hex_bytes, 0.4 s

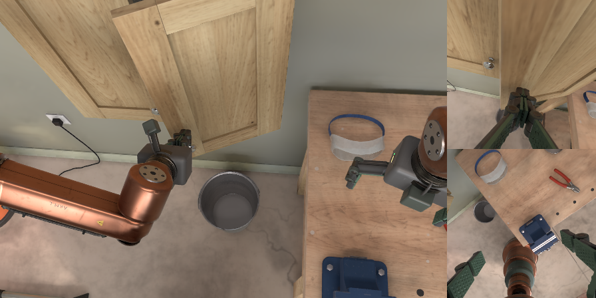R 237 695 183, 0 100 0, 89 0 -46, 138. L -158 820 376, 9 71 69, 99 0 -14, 0. Camera 1101, -8 92 38, 100 8 0

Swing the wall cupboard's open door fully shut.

8008008008008008000009F36F69F4800800800FFF
